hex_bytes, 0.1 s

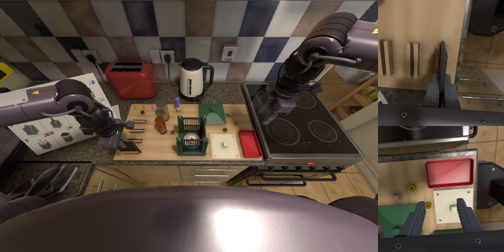R 301 405 308, 0 100 -1, 0 -1 -100, 48. L -292 516 234, 0 100 0, 0 0 -100, 5. Base. Head 0 57. Camera 629, 0 84 54, 100 0 0

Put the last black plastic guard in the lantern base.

8008008008008008008F48007FB7BB800800800FFF800800800800800
